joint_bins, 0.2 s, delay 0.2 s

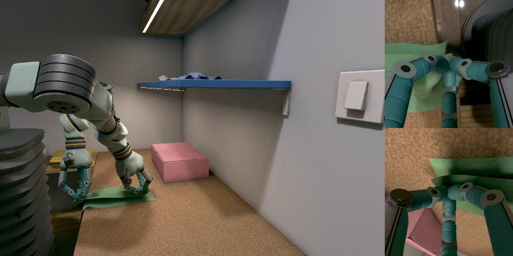R joints 99 28 -122 110 -135 53 124, 541 -73 38, 39 24 -89, -74 66 -15, 0, tips 0 -9 143, 6 3 142, -7 5 143. L joints 91 9 -108 120 -126 73 -61, 338 -73 38, 1 -24 -97, -92 -39 9, 1, tips 0 9 143, 8 -3 143, -7 -3 143. Torso joints 306. Base. Camera 461 -870 385, 30 94 -17, 95 -31 1

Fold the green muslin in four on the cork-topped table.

126 130 127 127 127 126 127 16 128 128 128 128 128 128 128 128 128 126 125 127 124 127 127 128 15 128 128 128 128 128 128 128 128 128 128 128 128 128
